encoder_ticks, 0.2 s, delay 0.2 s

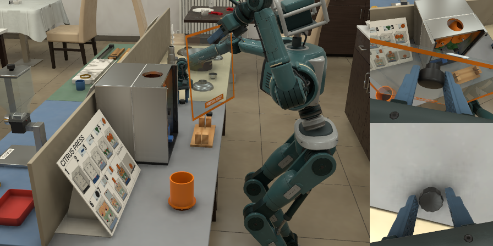R joints 91 43 -122 55 -70 66 -114, 565 -413 776, 0 1 -100, 86 50 0, 42. L joints 150 75 -82 91 -65 105 3, 343 388 1324, 66 -36 -67, -48 -88 -1, 35. Torso joints 330. Base. Camera 253 1855 1685, 12 -90 -41, -99 -13 -1
3087,2541,665,2671,1252,2797,756,42,3757,2906,1111,3087,1314,3245,2088,35,330,0,0,2048

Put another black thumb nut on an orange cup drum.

3087,2540,665,2670,1252,2797,756,0,3758,2906,1112,3087,1314,3245,2088,0,330,0,0,2048
